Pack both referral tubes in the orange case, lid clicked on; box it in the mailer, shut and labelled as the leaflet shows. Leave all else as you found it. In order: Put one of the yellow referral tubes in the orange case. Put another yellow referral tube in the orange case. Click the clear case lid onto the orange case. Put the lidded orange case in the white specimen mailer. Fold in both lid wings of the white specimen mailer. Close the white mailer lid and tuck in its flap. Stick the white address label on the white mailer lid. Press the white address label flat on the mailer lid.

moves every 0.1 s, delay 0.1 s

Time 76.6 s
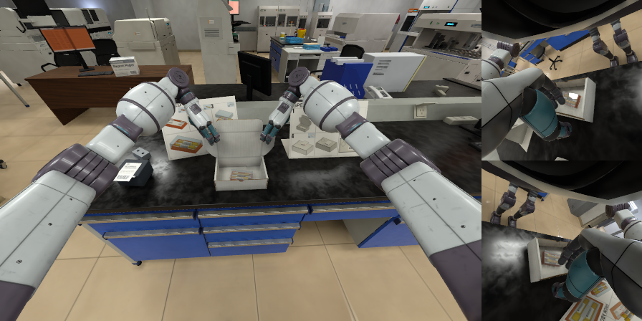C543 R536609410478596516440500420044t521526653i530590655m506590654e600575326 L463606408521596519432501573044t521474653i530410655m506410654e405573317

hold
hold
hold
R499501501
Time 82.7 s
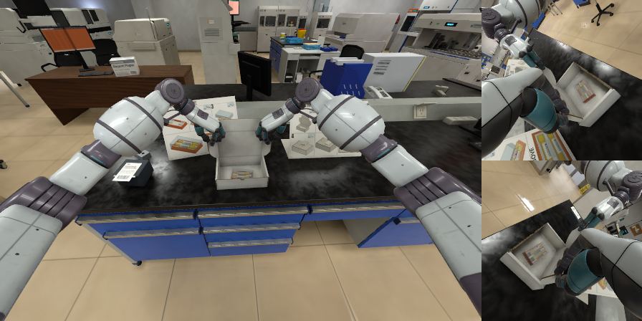C543 R531609403498596527400500490000t520544652i531558652m506569654e621585311 L468607401500596527400500500001t520455652i530441654m506427654e386586301

R494501497500519501500 L507501498501480500500t510473489m500508497
R492500497500519501500 L508500498501480500500
R491500498500519500500 L509500499501481500500
R491501498502519500500 L509501499502482500500e497501497
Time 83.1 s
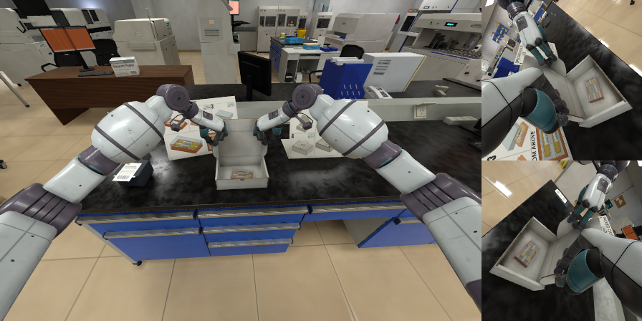C543 R528609403504596527401500515000t521544652i531559653m506568654e623587308 L471607401493596526403500474001t520455653i530441654m506428653e384588299

R491502496504517500500 L510502497504483500500
R493504491508511501500t506525490i497484492m500493497 L508503491508488500500
R497506484513503501500 L505506484514497500500
R501509479517498501500e526510471 L501508479517503501500i498520490m500504498
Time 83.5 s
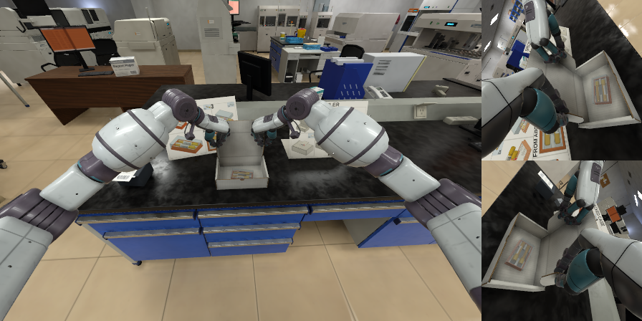C543 R526611399508593536405496531000t522544652i531560653m506566653e628590303 L474608397488593536409504459000t521455653i530441654m506430653e380591294

R502511478518496501500 L500510478518504501500
R502513479518496500500t506522491i498484492m500496498 L501512479518504501500
R501515481518496500500t506525490i498483491m500495498 L501513481518504502500
R501516483518496500500 L501515482518504502500
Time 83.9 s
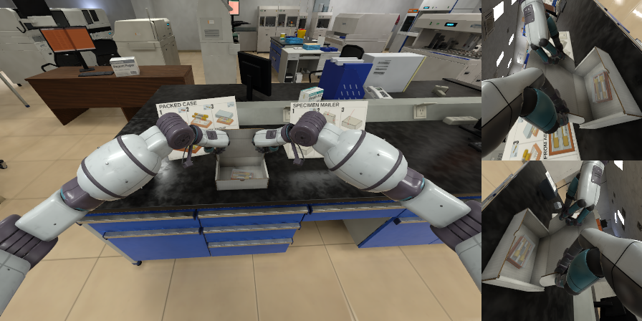C542 R527614392505580560404488524000t522544652i530560653m506566653e638595289 L474612390488580559407512466000t521455653i531441654m506430653e372599281

R501517483518496499500 L501516483518504502500
R502519484519497499500 L500518484518504503500i498521489m500502499
R501520486519497499500 L500519486518504503500
R501521487518497498500 L500519487518503503500
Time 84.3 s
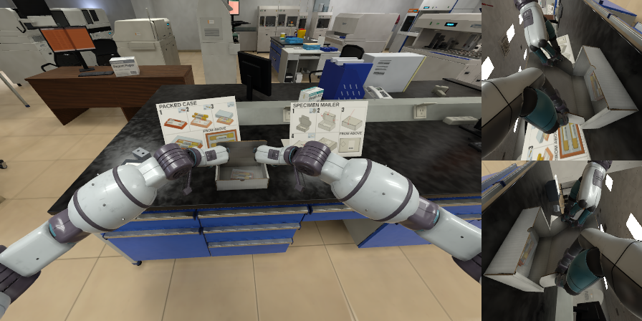C542 R527621386502561579403484515000t521544652i530560653m506565653e643602275 L474619384490561578405516475000t521455653i529440654m506431652e368608267

R501522488518497498500 L500520489518503504500
R501523490519497498500 L500521490518503504500
R502524492519498497500 L500522492519502504500
R502524493519498497500 L500522493519502504500
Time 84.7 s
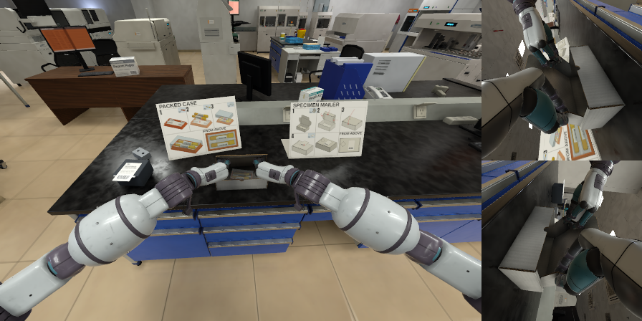C542 R527628381499538592402483506000t521544652i530560653m506565653e642614261 L474626380491539592403517483000t521455653i529440654m506431652e369620252

R501525495519499497500t507525490i499482490m500497498 L500523495519502505500
R501521496515499498500 L500519497515501504500t509473489m501503498
R501513498 L500511498
hold
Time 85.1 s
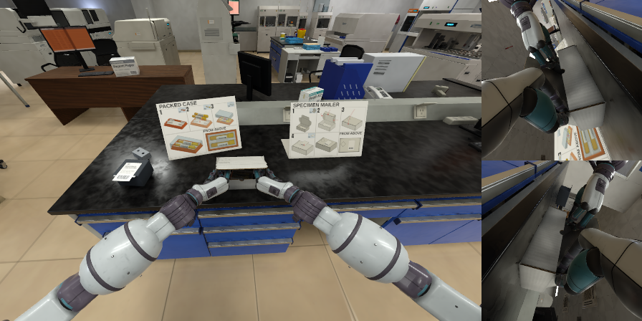C542 R528634380497519598401485500000t521544652i529560653m506566653e636626248 L474632378492520598402515489000t521455653i529440654m506433651e376631240

hold
R500503501500501499500
hold
hold
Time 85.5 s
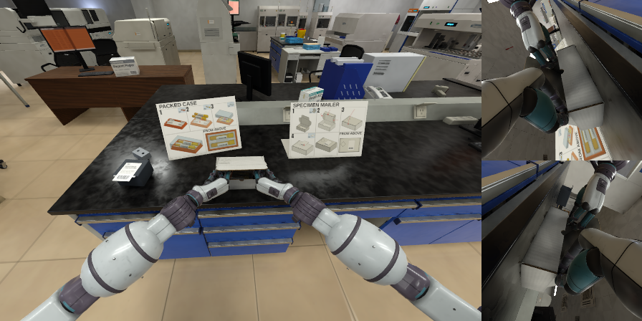C542 R528635380498519598401485501000t521544652i529560653m506566653e635627248 L474633378491520598402515488000t521455653i529440654m507433651e376631239

R500498502498499499500t504513496i500490496m500499500 L499497502498500502500t505486496i500512495m500501500
R501495502496499497500t500499500i500499500m500499500 L499494502496501503500t500501500i500501500m500501500
R501494503495499496500i500501500m500501500 L499492503495502503500i499500500m500499500
R501494502495498497500 L499495502494502503500i499500500
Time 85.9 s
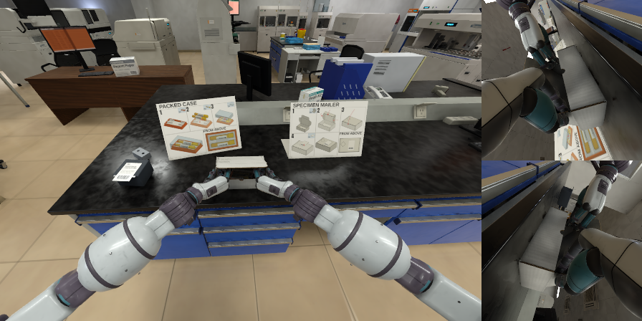C543 R528633380498524597401489500001t521542652i529561653m506566654e639620253 L474631378492524597401511489002t521457653i529438655m507433651e372625245

R501493502495498497500t501500500i500501500m500502500 L498493502494502503500t500500499i500499500m500498500
R502493502495498497500t500499500 L498493501494502503500i500495501m500498500
R502493503495498497500t500495500i500505499m500505500 L498493502494502503500t500504499i500493500m500494500
R502493503494498497500t500492500i500515500m500511500 L498494502495501503500t500508500i500484500m500489502
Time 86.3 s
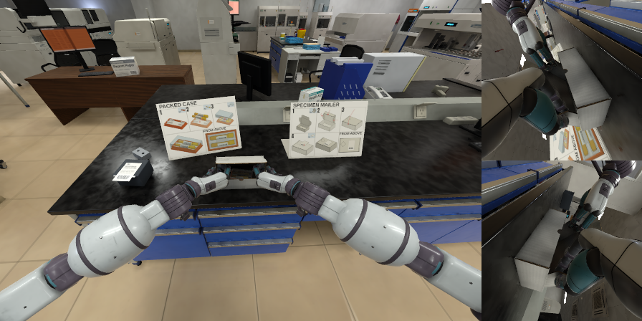C542 R528631381496530595400493498006t521540652i530565653m506569654e645610261 L474628379493531595401506491006t521459652i529435655m507430651e365615253

R501493502494498497500t500490501i499518501m500514501 L499493502495501502500t500511501i500484497m500485503e489475517
R501494501495499497500t500492501i500517501m500511501 L499494501494502502500i500483500m499487503e489474517
R501495501497499498500t500496501i500508501 Lt500503501i501491501m499493502e493483511
Rt500499500 L500500500m500498500
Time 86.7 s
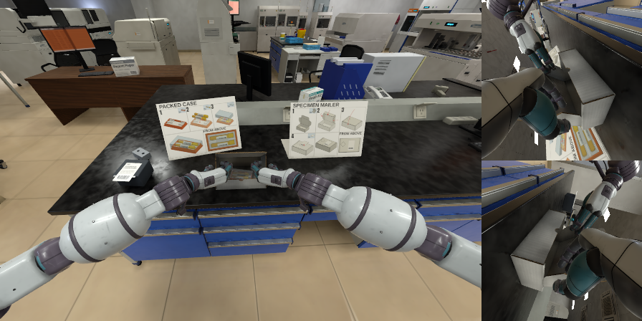C543 R529628382496537593400497497033t521530653i529585654m505583654e648601267 L473626380494537593400503492034t521469653i530416655m506414655e362607258

Rt500501500m500501500 Lm500501500
Lm500502500
R500498499499500500500t500503500i501498500m500498500 L500498499499500500500t500501500i500499500m500501500
R501490494496499498500t500506500i501495500m500495500 L499489493496501501500t500503500i500497500m500498500
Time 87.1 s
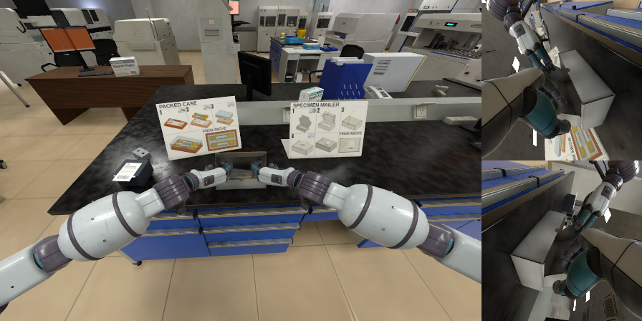C543 R529628381496538593400497497032t521532653i530584655m505583654e649600268 L473626379494538592400503492033t521469653i530416655m506415654e361606259

R501480487493498497500i500495500 L499478485492502502500
R502472476492498498500t500504500i500495500m500495500 L501470474491501501500
R502470467493499499500t500504500i500495500m500495500 L504470465492499499500
R502462469493498502500t500504500i500495500m500495500 L509474468493494495500
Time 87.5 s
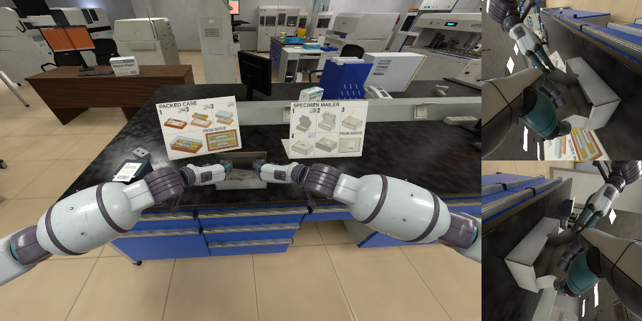C543 R529618372495546588400500495019t521538653i530578655m505577655e655587269 L474615369494548588400501493038t521471653i530413655m506413654e356596260

R501454475491497504500t500504500i500495500m500495500 L514479477494488490500
R500450484490497506500t500504500i500494500m500495500 L516485486494486488500
R499449489489496507500t500504500i500494500m500495500 L516488491494486488500
R498448494488495508500t500505500i500494500m500495500 L516488492495485487500
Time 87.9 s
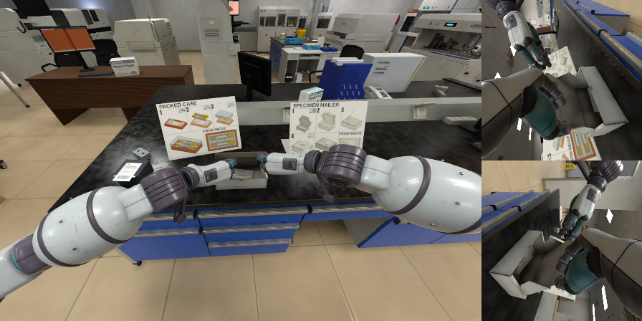C543 R529598363488557581401491491007t522543653i530571655m505570655e661571270 L480609361487557581405515474038t521471653i530413655m506413654e363606262

R496449500486495509500t500505500i500494500m500495500 L516487492496485487500
R494456507485495509500t500505500m500495500 L516488494497486487500
R492464514485495509500t500505500 L516488496498486487500
R491475522484495509500t500502499i500497499 L515489498498486486500
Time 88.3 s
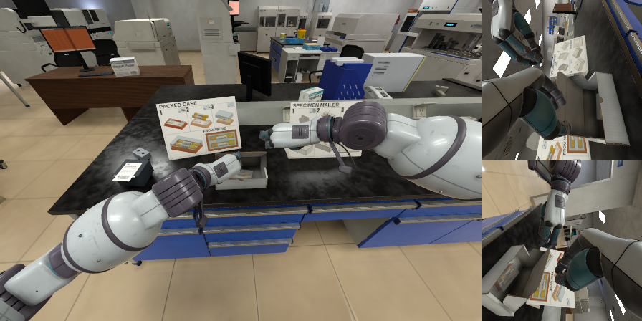C542 R526578366473572564404475488000t522549654i530565655m505564655e659564276 L487603358483565574419533452038t521471653i530413655m506413654e378620265

R490485528484495508500t501512496i499491497m501496498 L514488499498486486500
R489496533484495507500t502521491i499485493m501493496 L514489500498486486500e539525505
R488506537484495506500t502516495i499489496m500496498 L514488501499487486500e540523505
R488517540484496506500t501506498i500495498m500499500 L514488502500487486500e542524503
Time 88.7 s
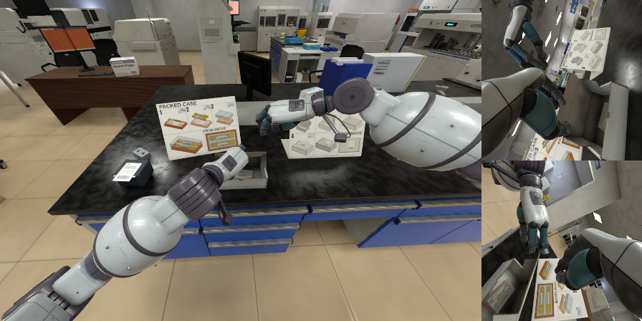C542 R521577377462581545408463488000t521552652i530564655m506561653e649569290 L493599358483570569436546438038t521471653i530413655m506413654e394631267

R488525542484496505500t501500500i500499500m500502501 L514489503500487485500e543523502
R489530542485496504500t500499499 L514489505501487485500
R490534541487497503500e464518529 L514489506501488485500
R491538538488497502500i500498499e465516526 L513489508502488486500
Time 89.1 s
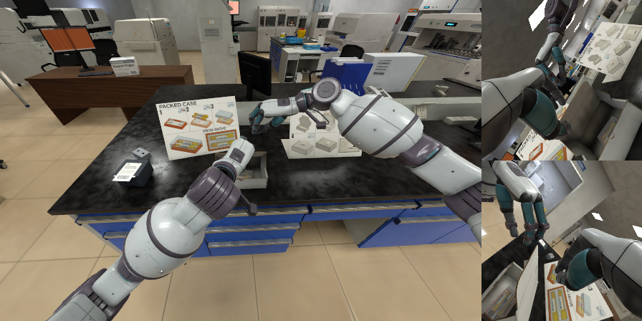C543 R516590394454586522411455492000t521549652i530564655m506563654e633578304 L499594359487574566460558428038t521471653i530413655m506413654e413640267

R492538536489498502500e464515524 L512489508503488485500
R493541534490498501500t501502500e462514523 L513490509503488485500e535509500
R494542533491498500500e460512522 L513489511503489485500e521498511
R494544531491498500500e458510522 L513490512504489485500e509490520
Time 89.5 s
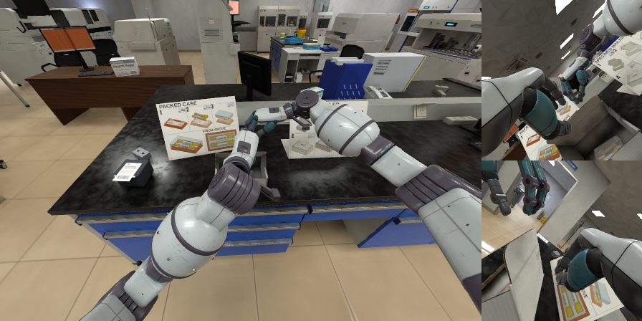C542 R513608408451587505413451496000t521549652i530564655m506563654e616585315 L505590364493574567488566426038t521471653i530413655m506413654e427643270

R494546530491498500500t501502500e456508522 L511491513504490486500e504488522
R495545530491498500500e452504523 L507494508502494491500e502492515
R496541528492498499500
R497525517t501502499i500498499
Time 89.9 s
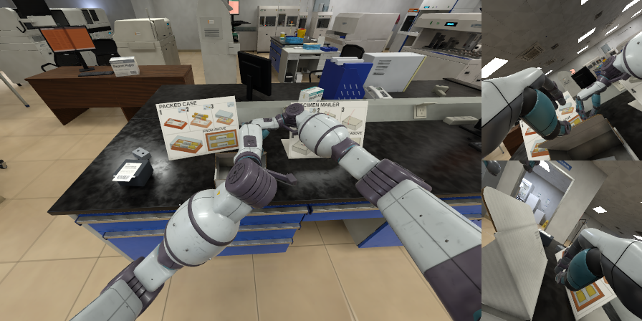C543 R510629420449586490414449499000t521550653i530565655m506563654e594587324 L508587367496572569504569428038t521471653i530413655m506413654e429640275

R499509505499500498500
Rt501503500i500497499
R502499500
hold
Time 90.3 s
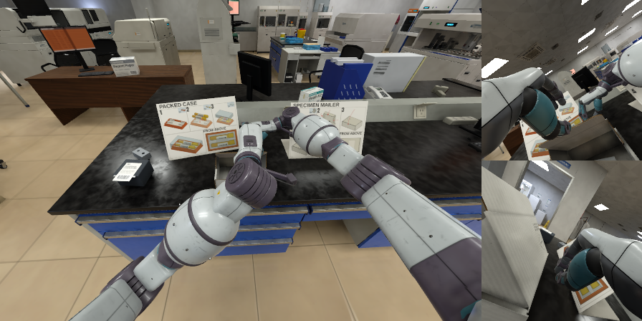C542 R510629421450586490413450500000t521550653i530565655m506563654e591587326 L508587367496572569504569428038t521471653i530413655m506413654e429640276

Ri499497499
hold
Rt501502499
Ri500498499 L500499500
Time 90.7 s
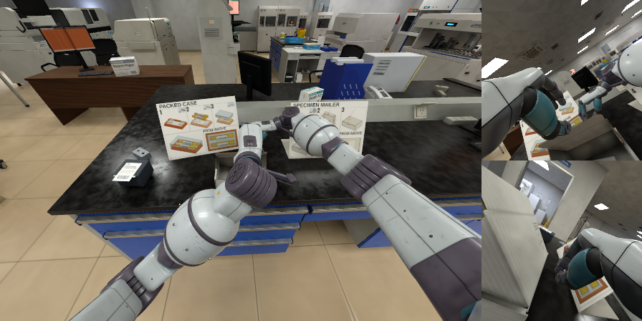C543 R510629421451586490413450500000t521550653i530565655m506563654e591586326 L508587367496572569504569428038t521471653i530413655m506413654e429640276

hold
hold
hold
R500511497500501500500 L499515501504502500500
R501521495500502501500 L499528503506503500500
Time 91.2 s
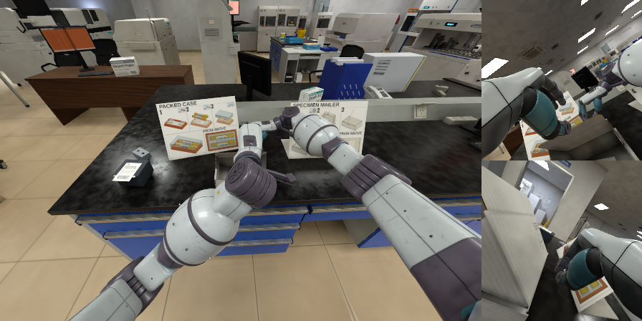C543 R510630421451586490413450500000t521550653i530565655m506563654e591587325 L508587368496572570504570429038t521471653i530413655m506413654e427640274

R502527494500502501500 L499530507505503500500e480508480
R502523495500502500500 L500521512e487502491
R502518494 L500518515e493500495
R501512492 L501516515e497500497
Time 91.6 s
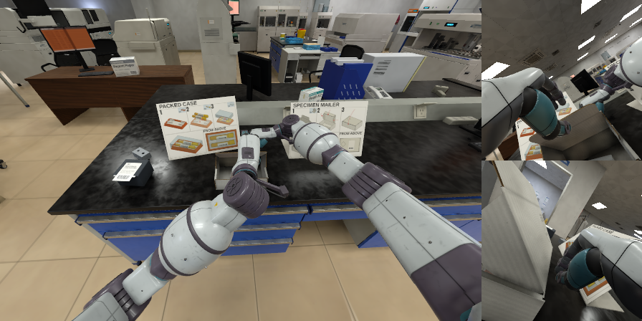C543 R511640418450586491413450503000t521550653i530565655m506563654e593593322 L508598371498568574501574432039t521471653i530413655m506413654e421642268

R500507491 L500509509
R499506491
hold
R500500498
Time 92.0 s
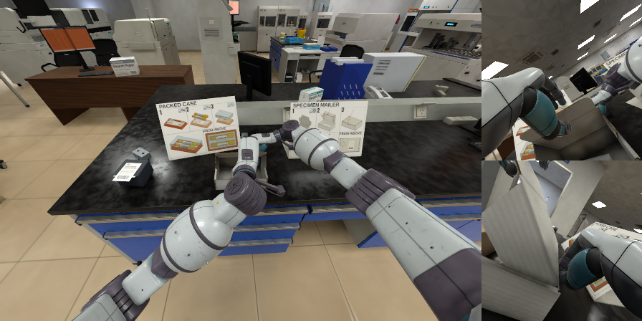C543 R511643415450586491413450503000t521550653i530565655m506563654e596595320 L507602375498568574501574432039t521471653i530413655m506413654e421642268

hold
hold
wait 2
L501500499
hold
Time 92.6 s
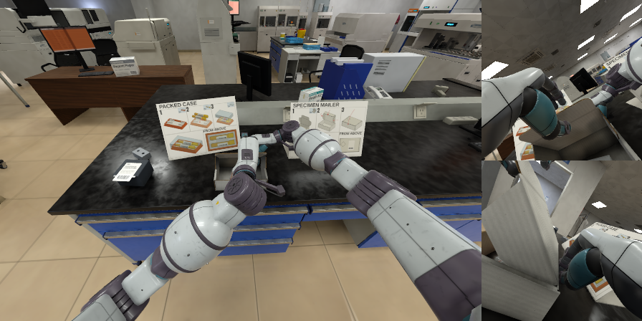C543 R511643415450586491413450503000t521550653i530565655m506563654e596595320 L507602375498568574501574432039t521471653i530413655m506413654e421643268

hold
hold
Lt500495500i500505500m500503500
Lt500493500i500506500m500505500
Li500506500m500505500
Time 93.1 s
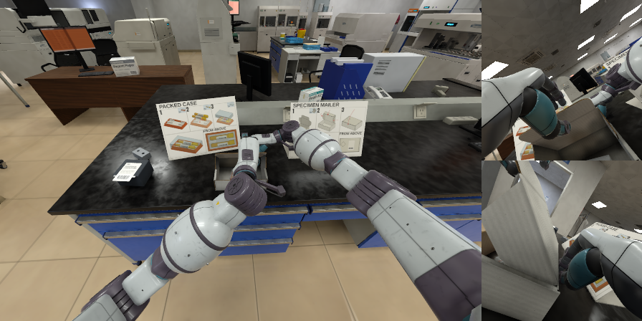C543 R511643415450586491413450503000t521550653i530565655m506563654e596595320 L508602374498568574501574432031t521467654i530417655m506415654e421643267

Lt500495500i500506500m500505500
Lt500495500i500506500m500505500
Lt500495500i500506500m500505500
Lt500495500i500507500m500505500
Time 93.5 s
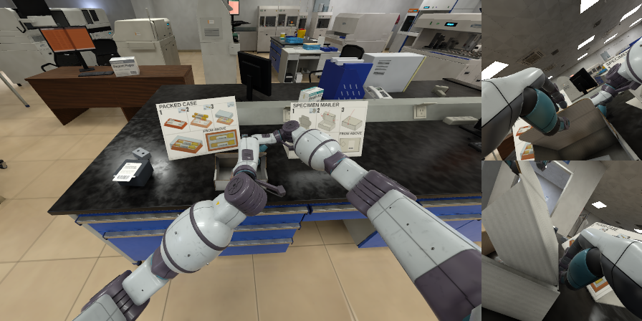C543 R511643415450586491413450503000t521550653i530565655m506563654e596595320 L508602374498568574501574432018t521461654i530424655m506422654e421643267

Lt500495500i500507500m500505500
Lt500495500i500507500m500505500
Lt500495500i500507500m500505500
Lt500495500i500505499m500505500
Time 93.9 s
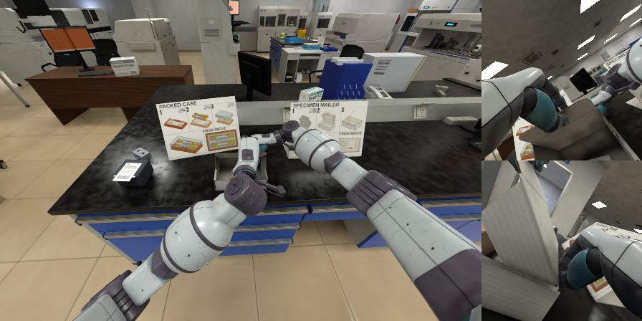C543 R511643415450586491413450503000t521550653i530565655m506563654e596595320 L508602374498568574501574432005t522455654i530432656m506428655e421643267

Lt500495500m500505500
Lt500499499m500505500
Lt500495498i499505498m500501499
Lt501489496i499509497m500501498
Lt502482494i499513495m500503497
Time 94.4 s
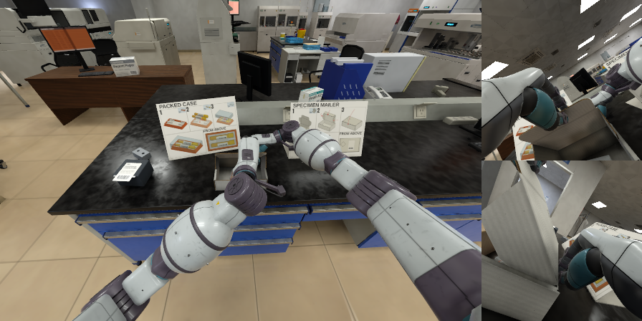C543 R511643414450586491413450503000t521550653i530565655m506563654e596595320 L508602374498568574501574432000t521453653i530434655m506432654e421643267

Lt502481494i499514495m500504498
L500501499504500500500
L500503498511500500500t502483494
R500500500 L500506497515500500500
L500508497517500501500e489507479
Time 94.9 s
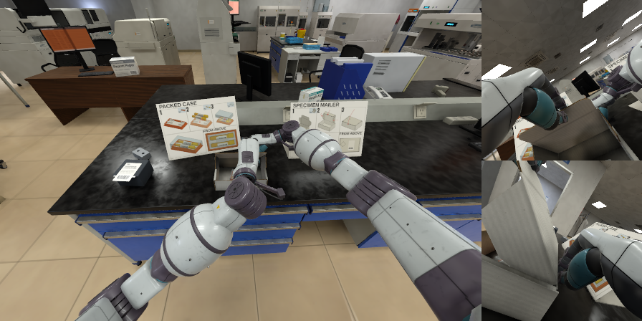C543 R511643415450586491413450503000t521550653i530565655m506563654e596595320 L508602374498557582502582443000t521451653i529434655m506432654e419645262

L500509498517500501500e490506481
L500511499517500500500e492506481
L500513499517500500500e493505483
L500516499517500501500e494504486
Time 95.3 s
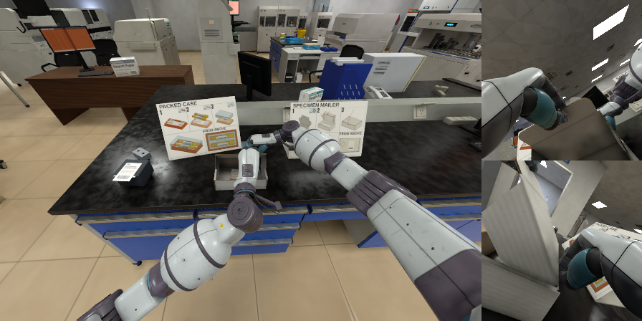C542 R511643415450586491413450503000t521550653i530565655m506563654e596595320 L508604373498535594501594465000t521451653i529433656m506432654e416647255

L500518500517500501500e495502491
L500520502517500500500t502485495i500516494m501506498e495500497
L500520506517500500500t502484494i500515494
L500521508517500501500
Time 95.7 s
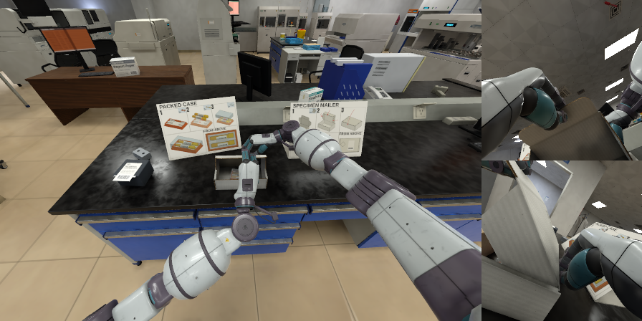C542 R511643415450586492413450503000t521550653i530565655m506563654e596595320 L508608372498513599501599487000t521449652i530432656m506431655e414648253

L500521510517500501500
L500521511516500501500
L501516511512500501500
L501509508506500501500
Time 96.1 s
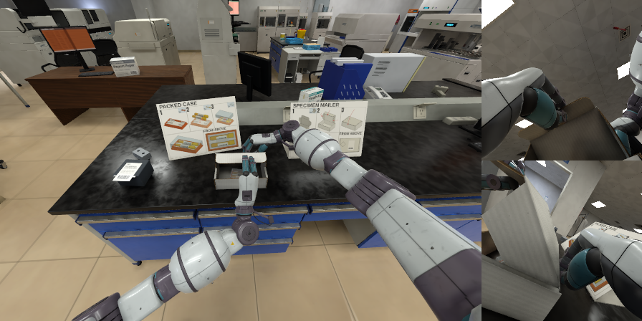C542 R511643415450586491413450503000t521550653i530565655m506563654e596595320 L508614374498487599500599513000t521449652i530431656m506430655e414645258

hold
hold
hold
L499502503
